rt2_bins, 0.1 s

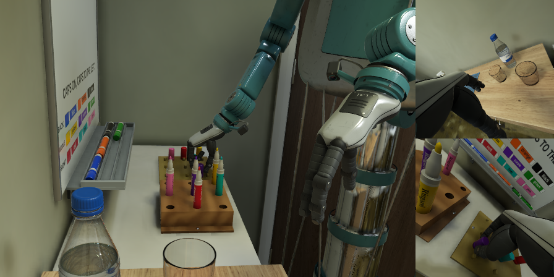R 230 -389 36, 0 0 -100, 84 -55 0, 8, tips 15 30 125, 16 61 126, 6 44 74. L 458 201 256, 0 0 -100, -98 -20 0, 96, tips 15 12 123, 21 -106 124, 4 -106 125. Base. Camera 871 463 466, -59 -75 -30, -80 60 6

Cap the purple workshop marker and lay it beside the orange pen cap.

0 128 128 128 128 128 128 255 128 129 127 128 127 126 128 128 128 128 128 128 128 128 128 0 128 128 128 128 128 128 128 128 128 128 128 128
